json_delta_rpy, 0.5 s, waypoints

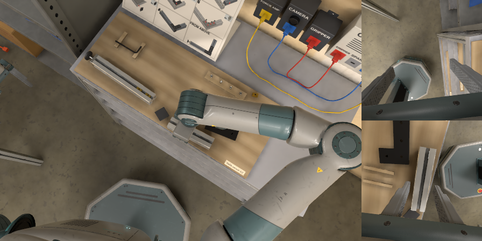R 446 -187 919, 0 0 -100, -95 33 0, 54. L 422 331 1040, 0 0 -100, 91 -42 0, 128. Base. Camera 240 -182 1867, 24 2 -97, 15 -99 1

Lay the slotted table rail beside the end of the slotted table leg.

{"right": {"position": {"x": 0.0, "y": 0.8, "z": -32.3}, "rotation": {"roll": -0.1, "pitch": 0.0, "yaw": -0.1}}, "left": {"position": {"x": 0.0, "y": 0.1, "z": -0.1}}, "base": {"forward": -0.2, "left": 0.1, "turn_left": 0.0}}
